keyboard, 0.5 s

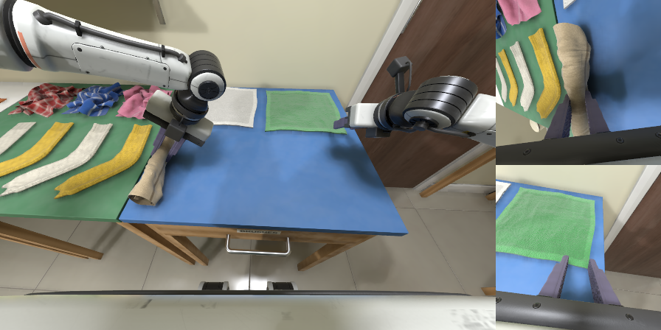R 298 328 415, 4 71 70, 100 0 -5, 39. L -231 338 307, -61 79 3, 79 61 -5, 24. Base. Head 0 52. Camera 1180, 0 78 62, 100 0 0

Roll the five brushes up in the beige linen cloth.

L> d14 f7 x5
